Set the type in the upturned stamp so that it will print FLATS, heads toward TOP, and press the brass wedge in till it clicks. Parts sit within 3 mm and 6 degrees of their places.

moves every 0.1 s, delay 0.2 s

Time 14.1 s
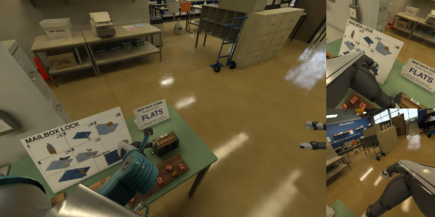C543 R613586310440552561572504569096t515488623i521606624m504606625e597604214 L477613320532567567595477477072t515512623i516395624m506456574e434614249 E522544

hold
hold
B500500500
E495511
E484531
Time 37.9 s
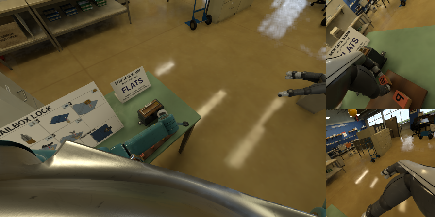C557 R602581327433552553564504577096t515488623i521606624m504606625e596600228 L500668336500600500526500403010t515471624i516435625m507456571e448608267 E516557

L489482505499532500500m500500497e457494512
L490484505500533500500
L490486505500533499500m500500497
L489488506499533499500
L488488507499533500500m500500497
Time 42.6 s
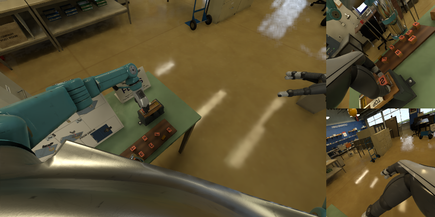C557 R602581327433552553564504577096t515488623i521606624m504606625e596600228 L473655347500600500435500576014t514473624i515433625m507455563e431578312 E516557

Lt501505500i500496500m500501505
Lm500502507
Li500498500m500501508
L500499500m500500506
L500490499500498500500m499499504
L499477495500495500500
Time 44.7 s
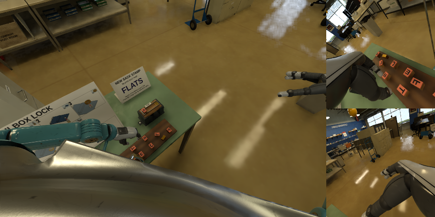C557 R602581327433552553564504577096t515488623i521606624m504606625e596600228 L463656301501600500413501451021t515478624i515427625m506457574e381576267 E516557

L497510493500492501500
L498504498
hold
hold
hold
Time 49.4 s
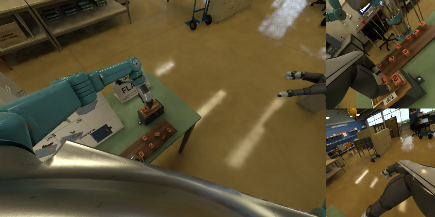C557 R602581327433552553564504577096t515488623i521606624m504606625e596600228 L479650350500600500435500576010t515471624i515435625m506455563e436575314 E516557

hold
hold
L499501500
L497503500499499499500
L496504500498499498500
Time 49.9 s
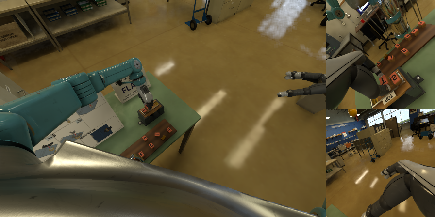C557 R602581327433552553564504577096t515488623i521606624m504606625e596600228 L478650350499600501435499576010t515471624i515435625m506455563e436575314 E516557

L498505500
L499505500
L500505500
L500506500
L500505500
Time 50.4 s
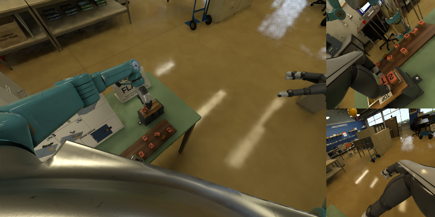C557 R602581327433552553564504577096t515488623i521606624m504606625e596600228 L477653350501600499434502576010t515471624i515435625m506455563e437576314 E516557

L499504500
L498503499
L498502498
hold
hold
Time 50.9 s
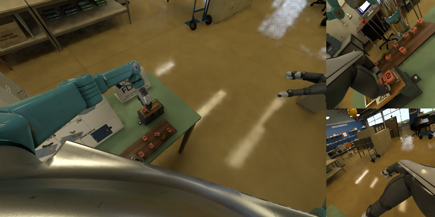C557 R602581327433552553564504577096t515488623i521606624m504606625e596600228 L477655350501600499435502576010t515471624i515435625m506455563e439576314 E516557

L499500500t501488497i502513496
Lt501494499i501506499
Lt500501500i500499500
hold
Lt500502500i500499500
Lt500502500i500498500
Lt500503500i500497500
Lt500505500i500494500m500501505
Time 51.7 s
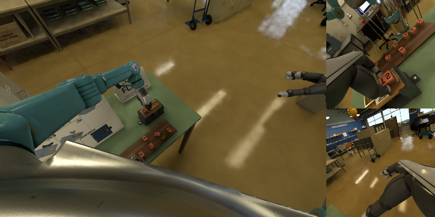C557 R602581327433552553564504577096t515488623i521606624m504606625e596600228 L477655350501600499434501576014t515473624i515433626m506455563e439577314 E516557

Li500496500m500501506
Lm500500506
Lm500500506
L500492498499500500500m500500502
L499480495499500501500m500500502
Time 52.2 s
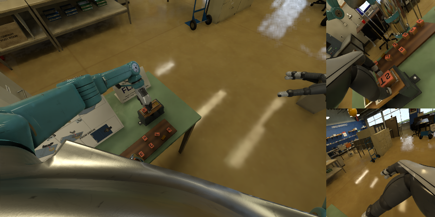C557 R602581327433552553564504577096t515488623i521606624m504606625e596600228 L477655350501600499434501576021t515478624i515428626m506456570e439577314 E516557

L496472487497501503500m500500502
L492471474495502506500e464493497
L490479464493502508500m500500502e466495495
L488489457491502510500
L487498454491502510500m500500501
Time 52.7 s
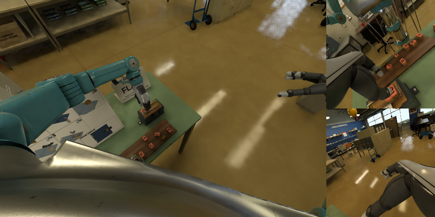C557 R602581327433552553564504577096t515488623i521606624m504606625e596600228 L474642340493600493436501577021t515478624i515427626m506457573e423574312 E516557

L487504454491502510500
L487509454491502510500
L488512456491502511500
L488514457491503511500
L488516457492503510500
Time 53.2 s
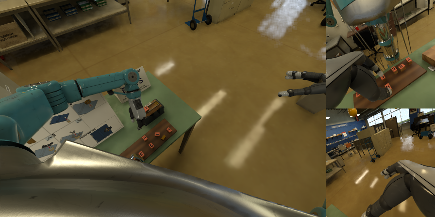C557 R602581327433552553564504577096t515488623i521606624m504606625e597599228 L466644315474594479439500579021t515478624i515427626m506457574e414577307 E516557

L488519457492502510500e497509490
L488521458493502510500e500510491
L489523461493502509500
L490524464494502508500
L492523472495501507500
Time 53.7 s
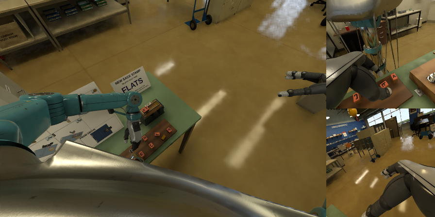C557 R602581327433552553564504577096t515488623i521606624m504606625e597600228 L460653294457585470442500582021t515478624i515427626m506457574e413582302 E516557

L495522481497501505500
L497516489
L499507495499500501500
hold
hold
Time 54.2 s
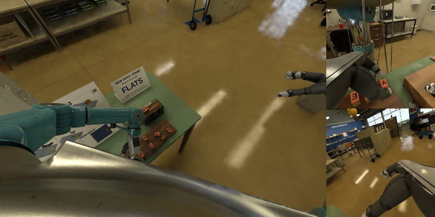C557 R602581327433552553564504577096t515488623i521606624m504606625e596600228 L456663283449579465444500583021t515478624i515427626m506457574e416588298 E516557

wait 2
L503509494501500499500
L505518488
L504520489
L502516494
L501511498
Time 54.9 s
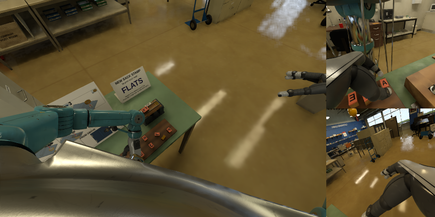C557 R602581327433552553564504577096t515488623i521606624m504606625e597600228 L457668280449579465443500582021t515478624i515427626m506457574e419591296 E516557

L500507500501500500500
hold
hold
hold
Lt500496500i500506499
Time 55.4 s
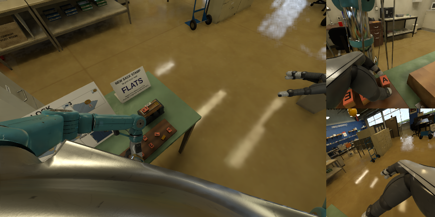C557 R602581327433552553564504577096t515488623i521606624m504606625e597600228 L458672279449579466443500582021t515478624i515427626m506457574e421592295 E516557

hold
Lt500496500i500506500
Lt500496500i500504500
Li500504500
Lt500496500i500505500
Lt501497499i501504499
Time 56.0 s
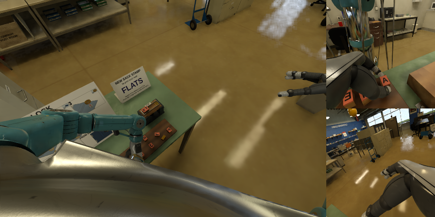C557 R602581327433552553564504577096t515488623i521606624m504606625e597600228 L458672279449579466443500582013t515474624i515434625m506457574e421592295 E516557

Lt501492498i502509498m500500497
Lt501488497i502512496
Lt501488497m500500497
L501493502500497500500t501487496i501512496m500500497
L502480506500493500500m500500497
L502471514500485500500t501487497m500500497
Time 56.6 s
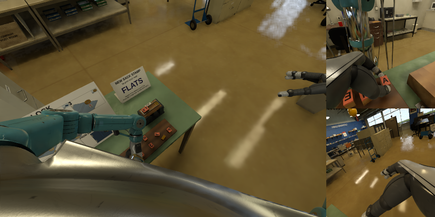C557 R602581327433552553564504577096t515488623i521606624m504606625e596600228 L458672279449579466443500582011t515472624i516436625m507457571e421592295 E516557

L504468522499475500500
L505470527499469500500m500500497e471481501
L505474529500467500500e472482499
L505478529500467500500e473484495
L505480527500467499500m500499497
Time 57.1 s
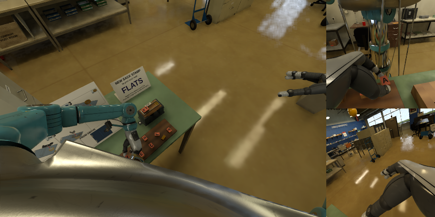C557 R602581327433552553564504577096t515488623i521606624m504606625e597600228 L460659287464579451419500559010t515472624i515436625m507456567e409585296 E516557

L505483527500467499500
L504484527499467500500
L504486526499468500500
L504487525500468500500
L505488525501467499500
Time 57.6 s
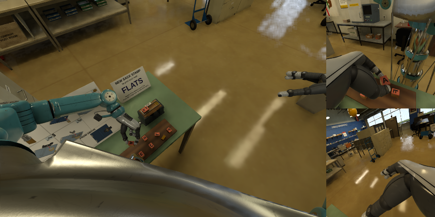C557 R602581327433552553564504577096t515488623i521606624m504606625e597600228 L464648301498579438400500502011t515472624i515436625m507455563e396578292 E516557

L505488525500467499500
L505489524500467500500e483484490
L505491523500467500500e485483493
L505493520500471500500
L504495516500476500500
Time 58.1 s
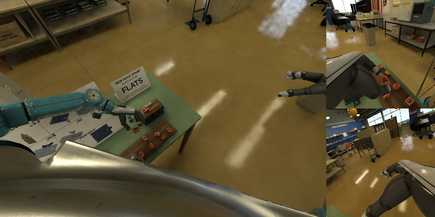C557 R602581327433552553564504577096t515488623i521606624m504606625e597600228 L468641317537579450420499440011t515472624i515436625m507455563e384569285 E516557

L504496514501480500500
L503497513501482500500
L503497511500484500500
L504497508500487499500
L504497507500489499500
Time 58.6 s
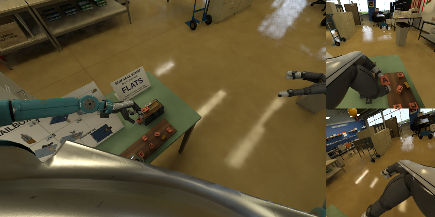C557 R602581327433552553564504577096t515488623i521606624m504606625e596600228 L471639326553579469450500413011t515472624i515436625m507455563e382564286 E516557

L503498507500489500500
L502499508500488500500
L503499510500485500500e504522481
L505499516500478500500e512535473
L508499521500471500500
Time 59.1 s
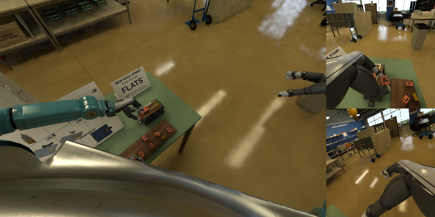C557 R602581327433552553564504577096t515488623i521606624m504606625e597600228 L473637330559578480467500405011t515472624i515436625m507455563e382570279 E516557

L507501522500467501500
L507502523500466501500
L508505523501466500500
L510511523501466500500e566542479
L511519521500468501500
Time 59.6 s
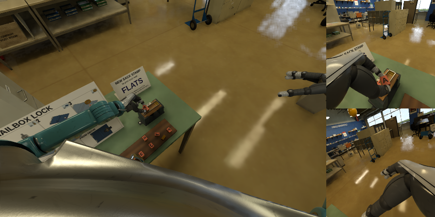C557 R602581327433552553564504577096t515488623i521606624m504606625e597600228 L476637341561579510517499401011t515472624i515436625m507455563e397594263 E516557

L511524519500473501500
L509527512500482501500
L506524506500491500500
L503514502
hold
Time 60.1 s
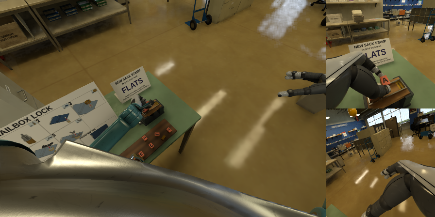C557 R602581327433552553564504577096t515488623i521606624m504606625e596600228 L480649353547579539564499423011t515472624i515436625m507455563e429609256 E516557

L501500500501500501500
hold
L501500500500500500500
L500500499
L499501499501500500500
